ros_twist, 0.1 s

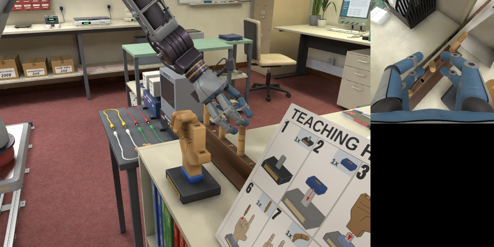R 915 -190 153, 51 -49 -71, -70 -71 -1, 34, tips 18 -25 147, 18 25 147, -18 25 147, -18 -25 147. Camera 529 -791 460, 34 85 -41, 93 -37 -1

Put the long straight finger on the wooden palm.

twist: {linear: {x: 0.003, y: -0.007, z: -0.020}, angular: {x: 0.00, y: 0.00, z: 0.00}}
gripper: {position: 0.034}
thumb: {thumb_x: 0.000, thumb_y: 0.000, thumb_z: 0.000}
index: {index_x: 0.000, index_y: 0.000, index_z: 0.000}
middle: {middle_x: 0.000, middle_y: 0.000, middle_z: 0.000}
ring: {ring_x: 0.000, ring_y: 0.000, ring_z: 0.000}
